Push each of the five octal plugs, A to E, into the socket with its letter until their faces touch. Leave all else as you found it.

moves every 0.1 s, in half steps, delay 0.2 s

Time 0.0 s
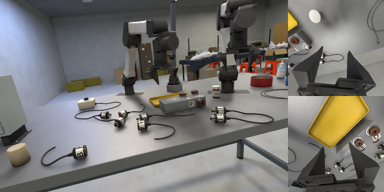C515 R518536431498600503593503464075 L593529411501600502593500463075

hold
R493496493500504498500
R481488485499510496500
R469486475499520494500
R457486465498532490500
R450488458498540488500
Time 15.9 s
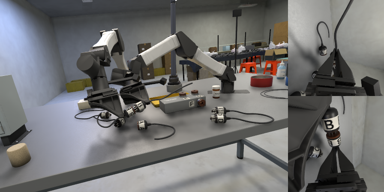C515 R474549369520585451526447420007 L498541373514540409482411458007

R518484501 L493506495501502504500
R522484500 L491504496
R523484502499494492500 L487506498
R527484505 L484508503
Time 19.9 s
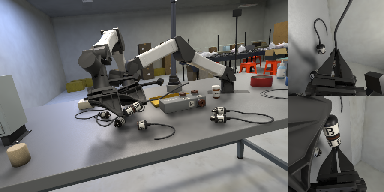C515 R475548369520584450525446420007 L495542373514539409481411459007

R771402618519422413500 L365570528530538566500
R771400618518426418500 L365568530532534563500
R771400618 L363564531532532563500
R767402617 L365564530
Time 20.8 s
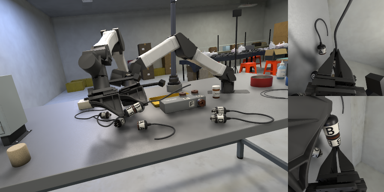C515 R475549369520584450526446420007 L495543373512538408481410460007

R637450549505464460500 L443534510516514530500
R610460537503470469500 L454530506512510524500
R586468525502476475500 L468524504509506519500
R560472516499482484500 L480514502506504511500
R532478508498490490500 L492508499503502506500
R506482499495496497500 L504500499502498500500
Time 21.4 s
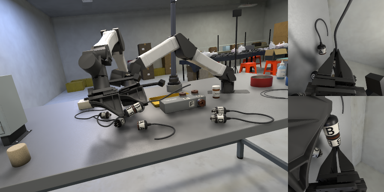C515 R474549369519584450526446420007 L496542372513537408481410461007

R482486491494502503500 L512496500499496494500
R478488490495504505500 L513494502
R484486491494502503500
R503484495496498499500 L502502502502500498500
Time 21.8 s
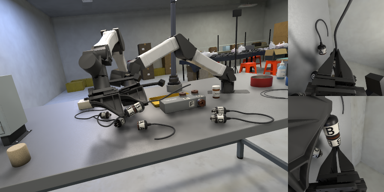C515 R473549368518584449526446419007 L497541372514536408481410462007

R518480501497494494500 L496506503504502501500
R518480501497494494500 L496506501
R516482501497494494500
L498506498503502504500
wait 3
R508490499497496496500 L496506501504502501518
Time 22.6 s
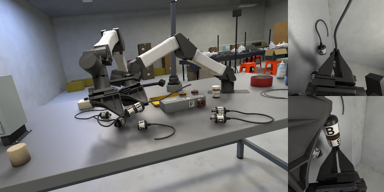C515 R474549368518584450526446420007 L496542372514536408481410461007

R502498500498500498500 L494504503
R504498499 L495496515500500500500
R506498499 L494488525498498498500
L488482545496498499500
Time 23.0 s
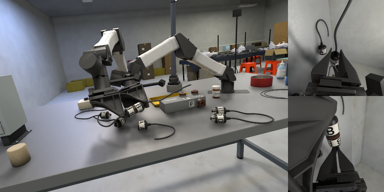C515 R473550369518584450526446420007 L496542373513537408481410461025

R501490494 L486482559498498500533
R483480475494500499500 L502488559507498503500
R467468453488502500500 L524498544515498505500
R455464439484504501500 L538514520526498510500
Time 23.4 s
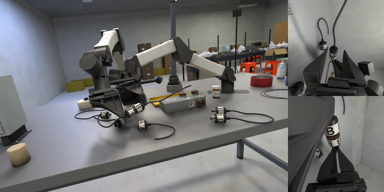C515 R473549368518585450526447420007 L495538381514536408482409462058

R453468441484504501500 L541522503535498514500
R458476447484504501500 L535524492538498520500
R461480450484504501500 L528526485541498523500
R463484452484504501500 L521528482541500523500
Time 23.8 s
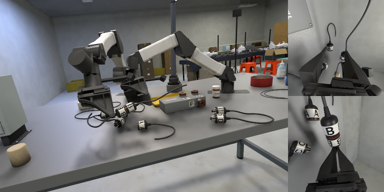C515 R466545360516581444525442423007 L501541383514551415487416448058

R463484454484502503500 L517530483541500525500
R464486456484502503500 L511528484539502525500
R464486456482504503500 L507524484537502526500
R464490458482504503500 L503520483538502528500
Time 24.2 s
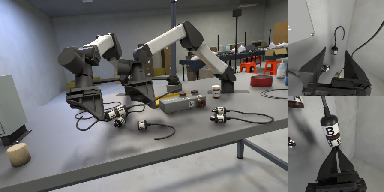C515 R460545353513578438525437426007 L505547380507571430499430429058

R464494460484504503500 L499516484536502530500
R464498460484504503500 L495512485536502530500
R465500462484504503500 L493508485534504530500
R465504466485504505500 L489504484534504532500
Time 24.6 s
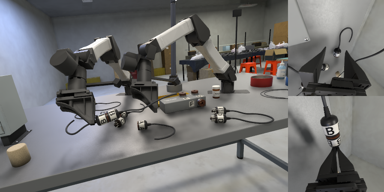C515 R454545347509573433524433430007 L506551378494585448508448415058

R467506465485504505500 L487500482534506532500
R470512469485504505500 L483502483532506533500
R470516471484504503500 L483500485532506533500
R471520473486504502500 L481492483531506535500
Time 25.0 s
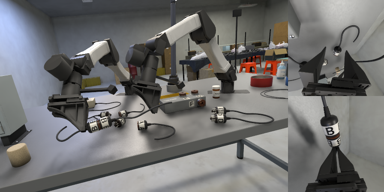C515 R448548342506569428524429434007 L503553375475592469514472405058

R471524477487504504500 L478484480531506535500
R474530480487504504500 L478478478529506537500
R474538480487504504500 L471474475525508538500
R476542482488504502500 L473480476523508537500
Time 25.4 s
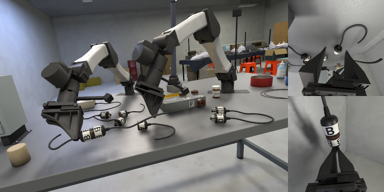C515 R443552338502564423524425439007 L501553373457590489514494401058

R479540487492504501500 L476488480518508531500
R486532490494502501500 L481500483514506522500
R490524492 L485510486509504515500
R493514493 L490514490
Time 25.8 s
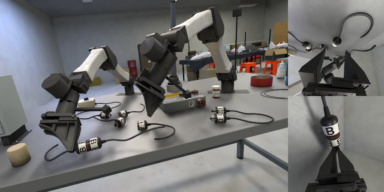C515 R440559336500561421524423441007 L497550370442581500510507401058

R495508495 L495512495503500504500
hold
L500508498500500500500
L499508496
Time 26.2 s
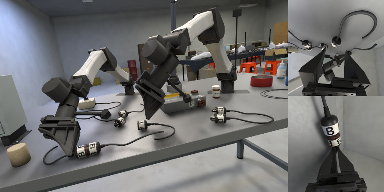C515 R440561335500559420525422442007 L496552369439579503509511401058

R498512502500500500510
R497520505502500500500
R496528509506502499500
R499524508
hold
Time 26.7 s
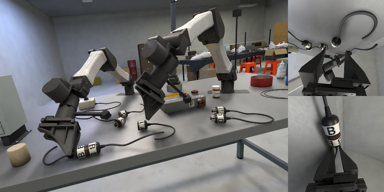C515 R440562336500559419525422442017 L496552369439579503509511401058

hold
R499524508506500499500
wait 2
R499506514502500500500
R498488523500500500500
R498474535500500500500
R500458543500500500537
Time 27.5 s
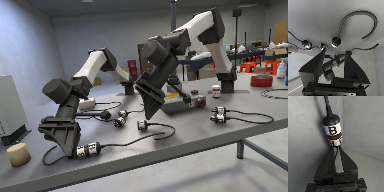C515 R440562336500559419525422443017 L496552369439579503509511401058

R502434557502500498500
R504416568506502497500
R505412586515506495500
R506422601525512491500
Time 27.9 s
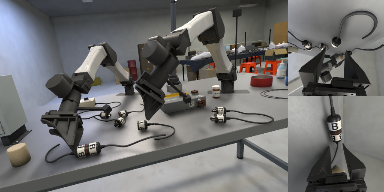C515 R440556344500560420524422442054 L496552369439579503509511401058

R508442612533514490500
R511462616539516489500
R513478616541516489500
R512484612541516489500
